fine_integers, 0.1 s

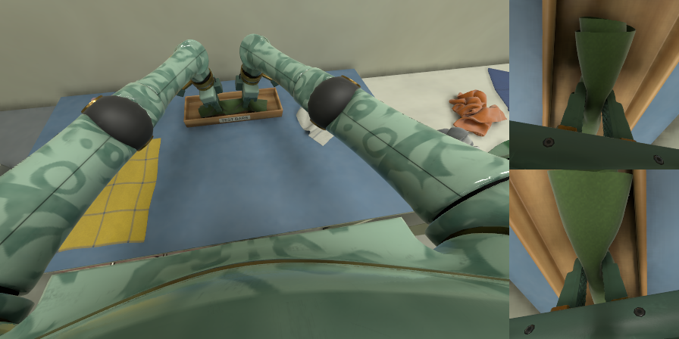R 672 -54 905, 22 18 -96, -98 2 -22, 18. L 671 49 902, 21 -18 -96, 98 1 21, 20. Base. Camera 127 -10 1366, 47 -7 -88, -15 -99 0
67234,-5442,90531,-20263,20172,-436,1843,67114,4943,90207,20368,20173,318,1961,0,0,0

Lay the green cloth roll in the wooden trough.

67090,-5528,90513,-20358,20345,-324,1208,66831,5051,90224,20521,20344,249,1345,4,3,0
